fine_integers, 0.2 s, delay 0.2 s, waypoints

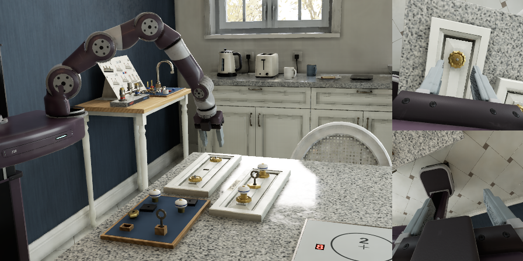R 288 -318 286, 0 0 -100, 0 -100 0, 94. L 379 578 96, -3 35 -94, 99 17 3, 51. Base. Camera 1188 -900 551, -50 84 -24, 86 50 -3
28837,-31753,28582,31397,3,-27,9400,37873,57786,9553,-18447,-21922,-3678,5070,0,0,0

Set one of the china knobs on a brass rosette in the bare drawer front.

28861,-31835,28554,31418,2,-4,9400,38269,47322,10820,-16236,-24865,-4440,5023,86,52,-13
